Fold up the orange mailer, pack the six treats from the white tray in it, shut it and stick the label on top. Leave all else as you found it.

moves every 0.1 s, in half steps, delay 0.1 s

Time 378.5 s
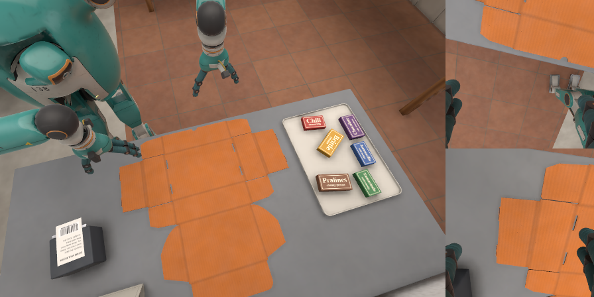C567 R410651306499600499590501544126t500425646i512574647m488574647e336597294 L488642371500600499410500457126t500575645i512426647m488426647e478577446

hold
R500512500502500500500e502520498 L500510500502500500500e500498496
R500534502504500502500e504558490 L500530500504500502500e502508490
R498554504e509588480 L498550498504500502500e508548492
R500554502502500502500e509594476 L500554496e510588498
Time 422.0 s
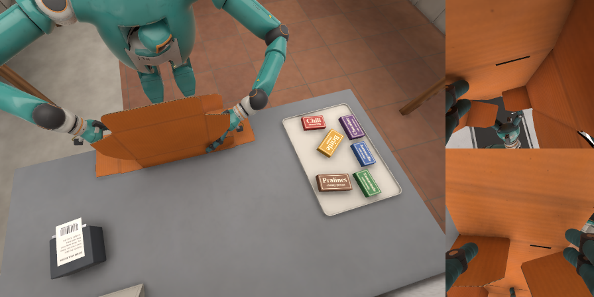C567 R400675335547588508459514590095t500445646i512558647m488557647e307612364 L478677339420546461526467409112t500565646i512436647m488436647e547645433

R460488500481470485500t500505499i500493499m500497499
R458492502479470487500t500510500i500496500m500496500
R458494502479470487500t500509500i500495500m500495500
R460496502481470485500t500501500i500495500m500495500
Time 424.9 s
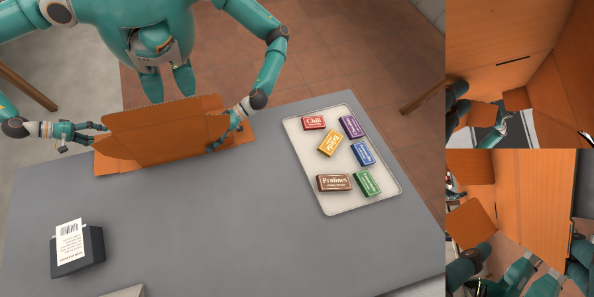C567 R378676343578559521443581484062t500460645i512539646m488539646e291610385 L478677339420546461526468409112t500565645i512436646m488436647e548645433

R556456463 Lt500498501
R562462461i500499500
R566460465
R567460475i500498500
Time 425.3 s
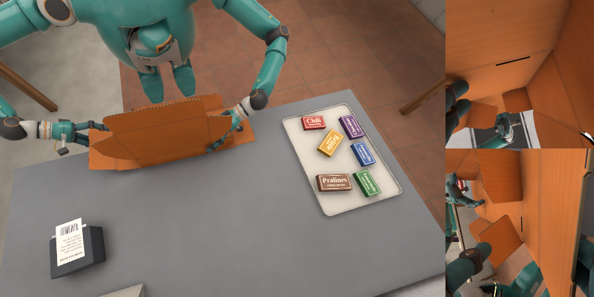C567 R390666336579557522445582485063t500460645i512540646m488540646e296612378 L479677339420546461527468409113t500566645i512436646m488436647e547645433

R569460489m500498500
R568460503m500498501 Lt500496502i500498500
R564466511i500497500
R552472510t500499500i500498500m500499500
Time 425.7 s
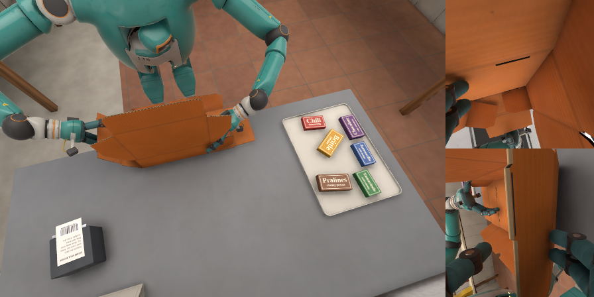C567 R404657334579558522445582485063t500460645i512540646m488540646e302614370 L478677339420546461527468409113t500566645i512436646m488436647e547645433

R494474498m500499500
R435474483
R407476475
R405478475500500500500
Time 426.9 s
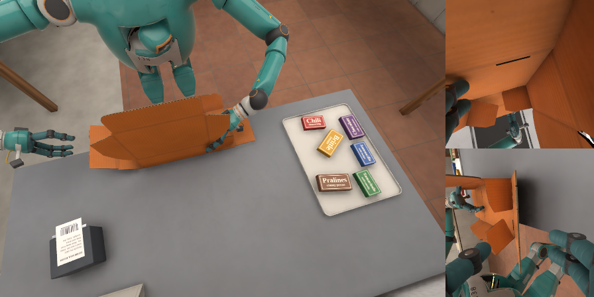C567 R365660323577560520442580484064t500459645i512540647m488540647e295607379 L478677339420546461526468409111t500564645i512436647m488436647e547645433

R528574507498502510500 Lt500499501
R567542517
R589506522 Li500498500
R595484525500500498500
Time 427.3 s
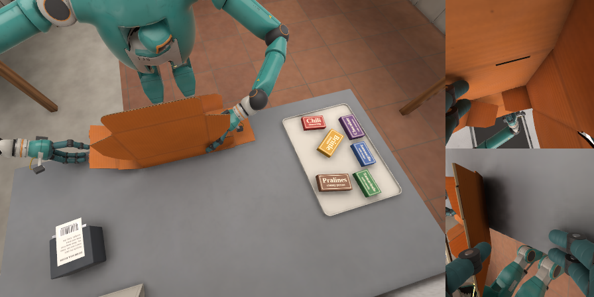C567 R370675324573565519437576483064t500459645i512540647m488540647e296615377 L478677339420546461526468409112t500565645i512436646m488436647e547645433

R591472520502500494500
R585470518502500490500e515506481
R579468518503500488500
R577470518502500490500
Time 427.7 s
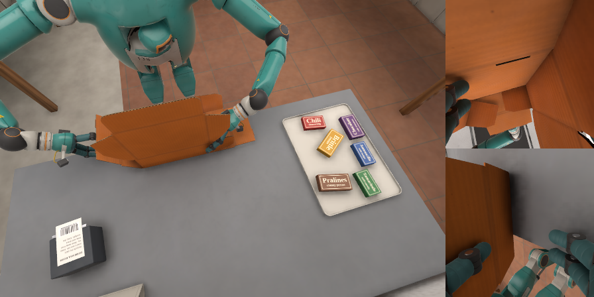C567 R389671329576562520440578483064t500459645i512540647m488540647e299616373 L478677339420546461526468409112t500565645i512436646m488436647e547645433

R575480518502500492500t500498501 Li500498500
R573488518502500494500
R569492517502500494500
R563494515500500498500t500499500i500499500m500499500
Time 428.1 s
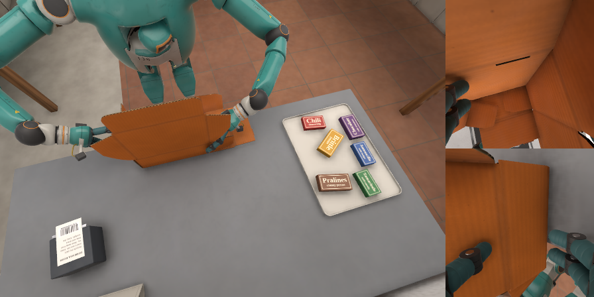C567 R406666333579557521445582485063t500460646i512540647m488540647e304620369 L478677339420546461526468409112t500565645i512436647m488436647e547645433

R547500512497500512500
R530504507493500526500t500501500i500497500m500497500 Lt500497501
R518506503490500534500t500505500i500497500
R512510503490500536500t500510499i500493499m500493499
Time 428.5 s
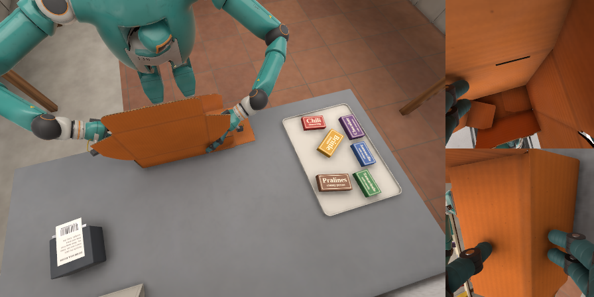C567 R416665336575563520439578483061t500460645i512539647m488539647e309619363 L478677339420546461526468409112t500565645i512436647m488436647e547645433

R512512503492500534500t500506499i500496499m500496499
R512512503492500534500t500506500i500495500m500495500
R510514500490500536500t500505500
R510518500490500536500m500496500
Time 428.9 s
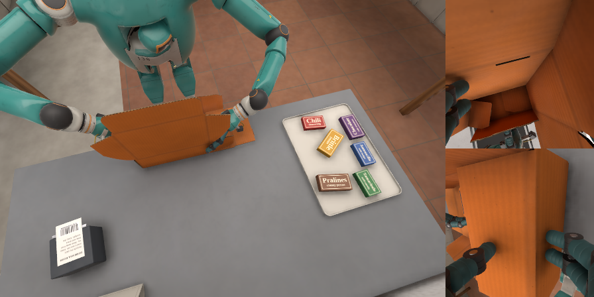C567 R418666337558580515423560478054t500465645i512537646m488536646e315614356 L478677339420546461526468409112t500565646i512436647m488436647e547645433

R510522500492500536500t500502500i500498500m500498500
R508526500492502534500t500500501i500499500m500499500
R506524500495502522500t500499501
Rt500498501i500501500m500501500
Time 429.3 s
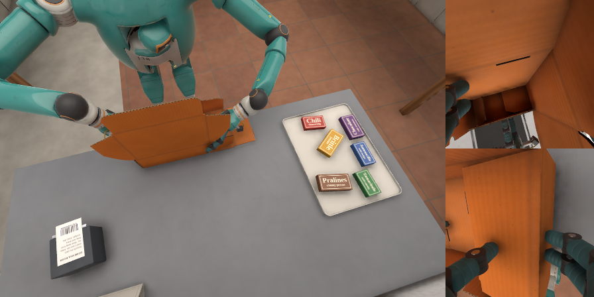C567 R419668337537592509411538475050t500468644i512535646m488535646e325612350 L478677339420546461526468409112t500565646i512436647m488436647e547645433

hold
R500520500500500506500t500498501
Rt500498501
R500516500502500502500t500497501
R498514500504500494500t500496501
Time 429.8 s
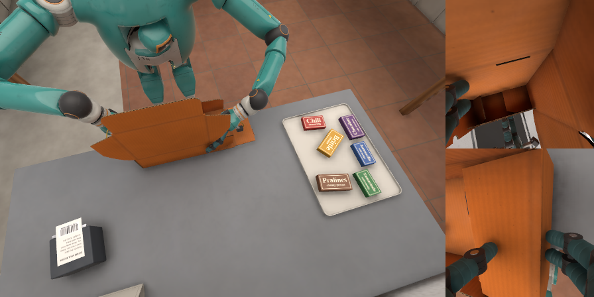C567 R419668337535593508410536475053t500466644i512536646m488536646e326612349 L478677339420546461526468409112t500565646i512436647m488436647e547645433

R498510498504500492500m500501500
R498504498502500490500t500496501
R498502498503500488500t500496501e481496511
R496500498504500490500
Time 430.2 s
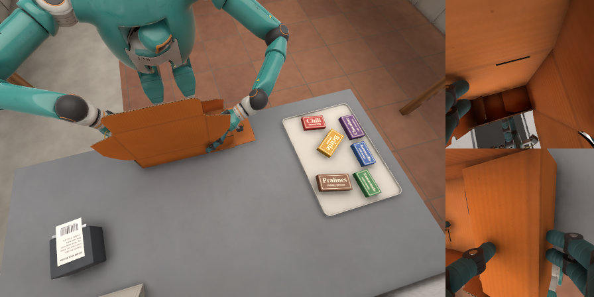C567 R419669337542590510413543476056t500464645i512537646m488537646e322613351 L478677339420546461526468409112t500565646i512436647m488436647e547645433

R498502498502500496500t500497501
R500504498500500502500
R502506500498500506500
R502508500498500508500
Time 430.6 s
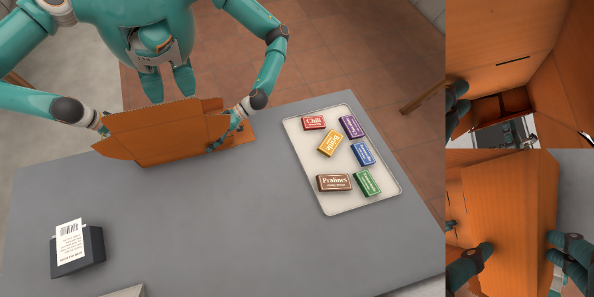C567 R418668337546588512415547477059t500461645i512537646m488537646e321612352 L478677339420546461526468409112t500565646i512436647m488436647e547645433

R502510500500500510500t500506500i500495500m500495500
R504512500497500514500t500506499
R504512500495500518500i500496500m500496500
R504512500497500516500t500506499i500495499m500496499
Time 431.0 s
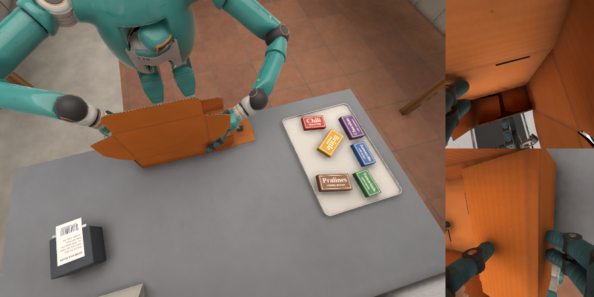C567 R419669337540591510412541476055t500463645i512536646m488536646e323612350 L478677339420546461526468409112t500565646i512436647m488436647e547645433

R502510500500500510500i500496500
hold
Rm500497500
Rt500502500i500498500m500498500
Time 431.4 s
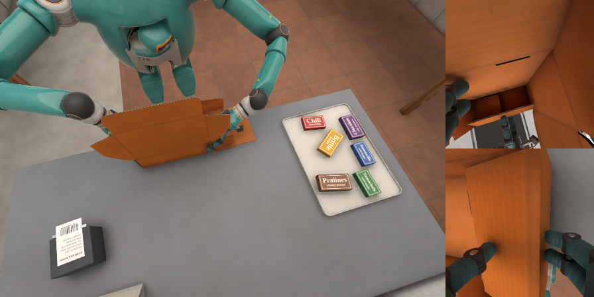C567 R419670337533594508409534475052t500465645i512535646m488534646e327611348 L478677339420546461526468409112t500565646i512436647m488436647e547645433

R502508500500500502500t500503500i500497500
R502514500498500510500t500504500i500496500m500497500
R502520500495500520500
R502522500495500522500t500505500i500495500m500495500
R500522500495500520500i500495500
